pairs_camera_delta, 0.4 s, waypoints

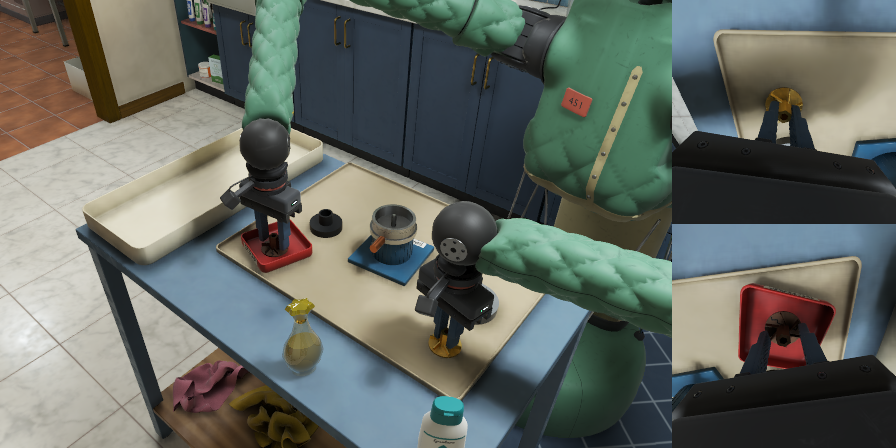R -121 28 1083, 0 79 61, -83 -34 45, 40. L 178 178 892, 1 79 61, -60 -48 64, 16. Camera 715, -1 -79 -61

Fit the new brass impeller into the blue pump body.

R: position x=+3 y=-42 z=-29 rotation rx=-0.3 ry=-0.1 rz=+0.2 | L: position x=-4 y=-47 z=-21 rotation rx=+0.1 ry=-0.7 rz=-0.6 grip=-16
